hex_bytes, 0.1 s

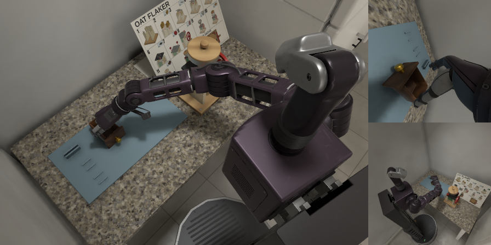R -268 896 507, -37 87 33, -67 0 -74, 81, tips 13 -10 104, 20 88 105, 5 89 105, -8 34 55, -18 32 50. Base. Camera 1001, 0 87 50, 100 0 0

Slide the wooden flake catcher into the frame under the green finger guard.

8008008008057F67FA000800800800800800800800800800800800800800800800800800800
